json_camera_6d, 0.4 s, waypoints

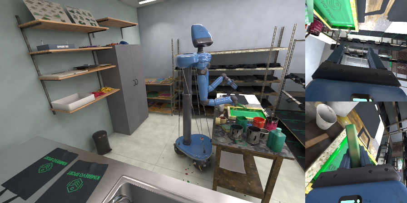R 1036 25 1766, 49 25 84, 53 -85 -5, 26. L 1140 -193 1888, 64 74 -22, 61 -31 73, 70. Base. Camera 909, -9 -93 -36
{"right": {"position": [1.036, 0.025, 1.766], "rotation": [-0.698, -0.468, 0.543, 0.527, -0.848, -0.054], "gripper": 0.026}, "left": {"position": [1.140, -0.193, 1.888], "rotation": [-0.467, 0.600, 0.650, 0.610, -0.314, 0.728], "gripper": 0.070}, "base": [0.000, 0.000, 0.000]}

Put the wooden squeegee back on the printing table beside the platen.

{"right": {"position": [1.028, 0.040, 1.760], "rotation": [-0.836, -0.221, 0.502, 0.262, -0.965, 0.012], "gripper": 0.000}, "left": {"position": [1.097, -0.119, 1.839], "rotation": [-0.535, 0.448, 0.716, 0.723, -0.195, 0.662], "gripper": 0.080}, "base": [0.000, 0.000, 0.000]}
